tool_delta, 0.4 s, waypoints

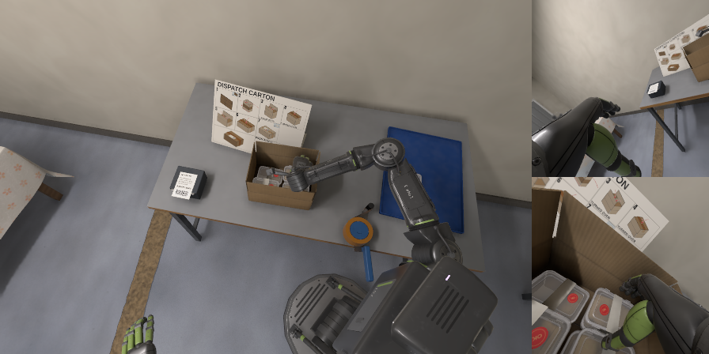R 121 1072 533, 2 100 8, 26 -9 96, 87, tips 15 -4 124, 21 98 126, 4 98 125, -12 97 121, -28 98 106. L -288 855 -59, -16 91 38, 36 42 -84, 96, tips 15 13 123, 21 -105 124, 4 -106 125, -13 -107 122, -28 -104 102. Base. Camera 1977, 0 90 43, 100 0 0

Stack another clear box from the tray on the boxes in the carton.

R494500396508500500501t500500500i500501500m500500500r500500500l500500500 L500500500t500500500i500500500m500500500r500500500l500500500 B500500500
